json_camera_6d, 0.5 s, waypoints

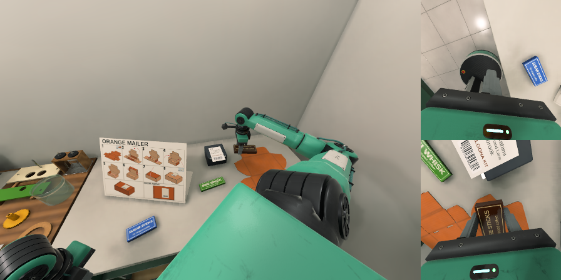R 163 48 798, 1 75 66, 0 -66 75, 54. L -360 397 407, 0 76 64, 28 -62 73, 0. Base. Head -49 40. Camera 686, 0 -76 -65
{"right": {"position": [0.163, 0.048, 0.798], "rotation": [-1.000, 0.010, 0.009, 0.000, -0.656, 0.755], "gripper": 0.054}, "left": {"position": [-0.360, 0.397, 0.407], "rotation": [-0.960, -0.182, 0.212, 0.280, -0.618, 0.735], "gripper": 0.000}, "base": [0.000, 0.000, 0.000], "head": [-0.848, 0.700]}

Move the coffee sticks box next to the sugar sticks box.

{"right": {"position": [0.076, 0.125, 0.710], "rotation": [-1.000, 0.008, 0.007, 0.000, -0.650, 0.760], "gripper": 0.044}, "left": {"position": [-0.360, 0.397, 0.406], "rotation": [-0.960, -0.182, 0.212, 0.280, -0.618, 0.735], "gripper": 0.000}, "base": [0.000, 0.000, 0.000], "head": [-0.847, 0.700]}
